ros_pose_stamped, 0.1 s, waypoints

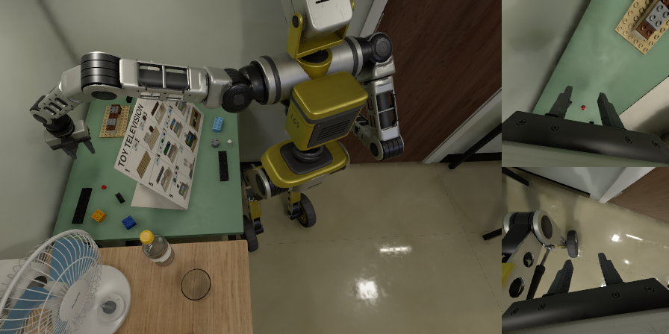R 90 -280 598, 0 0 -100, 18 -98 0, 48. L 227 693 860, 0 1 -100, 1 -100 -1, 48. Base. Camera -467 417 1677, 45 -23 -86, -40 -92 4
right_pose: {position: {x: 0.0897, y: -0.2803, z: 0.5979}, orientation: {x: -0.996, y: -0.091, z: 0.001, w: 0.000}}
right_gripper: {position: 0.0476}
left_pose: {position: {x: 0.2273, y: 0.6933, z: 0.8600}, orientation: {x: -1.000, y: -0.006, z: -0.002, w: 0.004}}
left_gripper: {position: 0.0478}
base: {forward: 0.0000, left: 0.0000, turn_left: 0.000}

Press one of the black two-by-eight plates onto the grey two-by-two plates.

right_pose: {position: {x: 0.0896, y: -0.2804, z: 0.5977}, orientation: {x: -0.996, y: -0.091, z: -0.002, w: 0.000}}
left_pose: {position: {x: 0.2108, y: 0.6997, z: 0.8775}, orientation: {x: -1.000, y: -0.005, z: 0.000, w: 0.003}}
